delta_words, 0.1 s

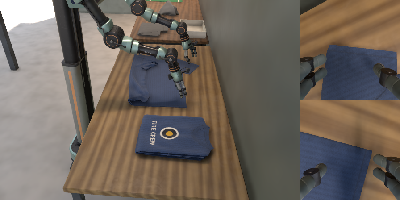R 181 844 1276, 28 96 0, 26 -8 -96, 71, tips 0 -44 146, 12 43 146, -12 44 147. L 301 844 1705, 37 93 -2, -50 17 -85, 71, tips 0 45 145, 12 -44 147, -12 -43 147. Base. Camera 924, 0 58 82, 100 0 0

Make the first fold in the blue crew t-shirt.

R right 4 down 2 tipaway 2 cw 8 tipright 1 open 1t500500500i500500500m500500500 L right 5 down 2 near 1 cw 2 tipright 1t500500500i500499500m500500500 B500500500
